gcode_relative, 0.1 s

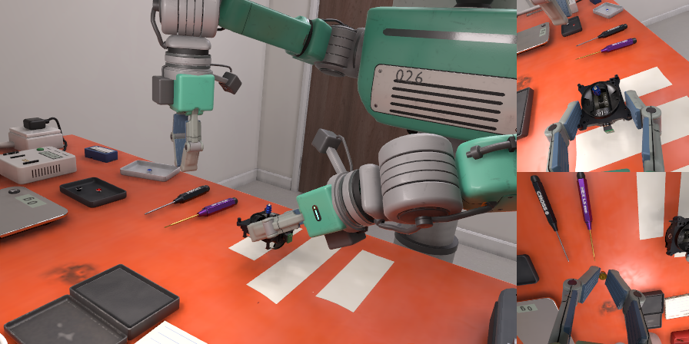R 567 -226 119, 0 -1 -100, 33 94 -1, 11. L 541 -70 62, -7 -83 -56, -99 10 -2, 58. Base. Camera 961 223 310, -75 -58 -32, -63 77 7

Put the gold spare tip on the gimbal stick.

T1 G91 G1 X-3.4 Y24.8 Z4.7 A-0.2 B-0.4 C9.1 S7.6
T2 G91 G1 X0.0 Y0.0 Z0.0 A0.0 B0.0 C0.0 S48.7
